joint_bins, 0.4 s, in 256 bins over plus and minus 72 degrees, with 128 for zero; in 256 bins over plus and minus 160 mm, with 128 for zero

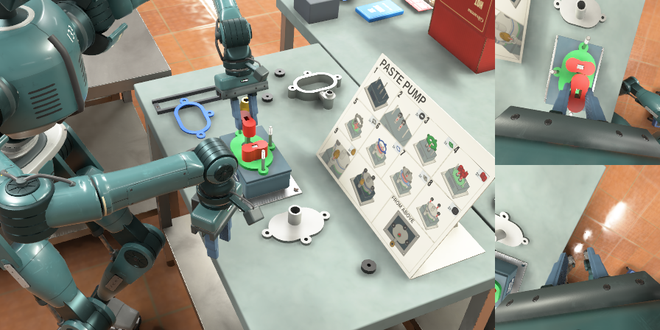R joints 96 28 -98 80 -84 87 -125, 537 -141 143, 0 0 -100, -7 -100 0, 37. L joints 105 62 -107 118 -89 65 11, 444 215 144, 22 -22 -95, -71 -71 0, 27. Torso joints 363. Base. Camera 879 -829 1044, -28 68 -68, 92 38 0

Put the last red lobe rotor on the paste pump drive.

128 128 128 128 128 128 128 86 127 127 128 128 127 128 129 0 128 128 128 128
